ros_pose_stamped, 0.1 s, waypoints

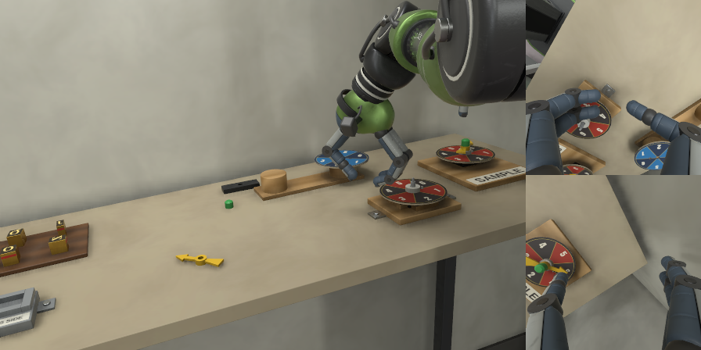R 622 -187 124, 22 0 -98, 89 -40 20, 126, tips 0 -75 146, 12 74 147, -12 74 147. L 399 158 67, 0 -1 -100, 78 62 -1, 32, tips 0 25 129, 12 -24 131, -12 -24 130. Camera -224 502 352, 90 -25 -35, -30 -95 -9
right_pose: {position: {x: 0.6225, y: -0.1865, z: 0.1236}, orientation: {x: 0.833, y: 0.543, z: 0.092, w: 0.059}}
right_gripper: {position: 0.1261}
right_thumb: {thumb_x: 0.0000, thumb_y: -0.0748, thumb_z: 0.1456}
right_index: {index_x: 0.0115, index_y: 0.0736, index_z: 0.1467}
right_middle: {middle_x: -0.0115, middle_y: 0.0736, middle_z: 0.1467}
left_pose: {position: {x: 0.3989, y: 0.1579, z: 0.0670}, orientation: {x: 0.434, y: 0.901, z: -0.006, w: 0.003}}
left_gripper: {position: 0.0320}
left_thumb: {thumb_x: 0.0000, thumb_y: 0.0250, thumb_z: 0.1292}
left_index: {index_x: 0.0115, index_y: -0.0240, index_z: 0.1307}
left_middle: {middle_x: -0.0115, middle_y: -0.0242, middle_z: 0.1302}

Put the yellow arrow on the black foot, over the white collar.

right_pose: {position: {x: 0.6228, y: -0.1865, z: 0.1234}, orientation: {x: 0.831, y: 0.545, z: 0.091, w: 0.058}}
left_pose: {position: {x: 0.3939, y: 0.2425, z: 0.0671}, orientation: {x: 0.184, y: 0.983, z: -0.001, w: 0.001}}
left_gripper: {position: 0.0316}
left_thumb: {thumb_x: 0.0000, thumb_y: 0.0242, thumb_z: 0.1284}
left_index: {index_x: 0.0115, index_y: -0.0241, index_z: 0.1309}
left_middle: {middle_x: -0.0115, middle_y: -0.0244, middle_z: 0.1302}
